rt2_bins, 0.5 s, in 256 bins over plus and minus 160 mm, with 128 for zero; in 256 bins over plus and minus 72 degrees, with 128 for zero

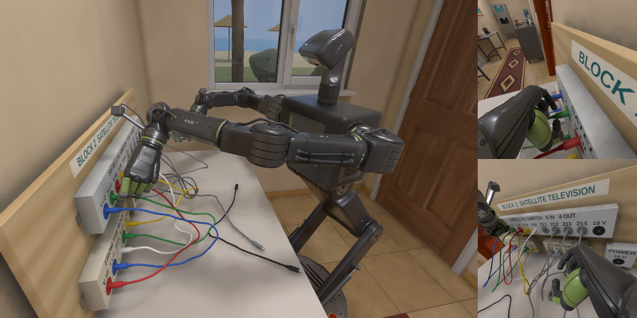R 420 -290 209, 15 74 -65, 98 -20 -1, 10, tips 17 29 106, 18 65 108, 6 44 74, -10 40 66, -21 39 59. L 661 -14 216, 48 -12 -87, -25 -97 0, 8, tips 13 -32 105, 17 -66 108, 6 -44 65, -10 -42 57, -22 -41 52. Base. Camera 644 551 574, -43 -78 -45, -88 47 3

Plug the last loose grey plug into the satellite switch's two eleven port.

0 116 221 103 118 130 145 228 128 128 128 128 128 128 128 128 128 128 128 128 128 128 128 67 162 157 127 124 116 228 129 128 128 128 130 128 128 128 132 128 128 130 128 129 132 128 128 128
